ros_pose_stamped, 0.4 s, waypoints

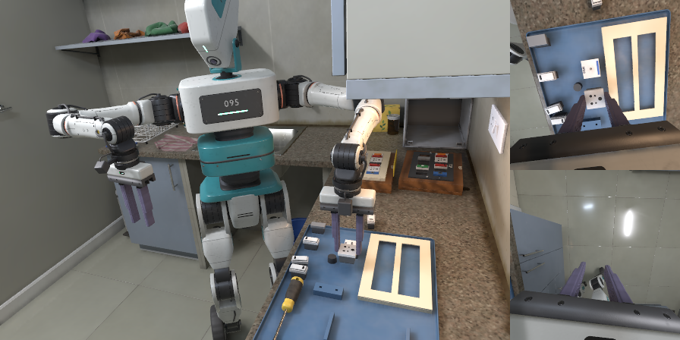R 420 -301 174, 0 0 -100, -61 -79 0, 46. L 570 233 74, 0 0 -100, 50 86 0, 44. Base. Camera 1340 -58 666, -92 8 -39, 14 98 -11
right_pose: {position: {x: 0.4197, y: -0.3011, z: 0.1741}, orientation: {x: -0.947, y: 0.320, z: 0.001, w: 0.001}}
right_gripper: {position: 0.0456}
left_pose: {position: {x: 0.5698, y: 0.2333, z: 0.0743}, orientation: {x: 0.261, y: 0.965, z: 0.002, w: 0.000}}
left_gripper: {position: 0.0438}
base: {forward: 0.0000, left: 0.0000, turn_left: 0.000}

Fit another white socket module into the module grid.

right_pose: {position: {x: 0.4196, y: -0.3013, z: 0.1742}, orientation: {x: -0.947, y: 0.320, z: 0.001, w: 0.001}}
left_pose: {position: {x: 0.5405, y: 0.2709, z: 0.1368}, orientation: {x: 0.265, y: 0.964, z: -0.002, w: 0.001}}
left_gripper: {position: 0.0338}
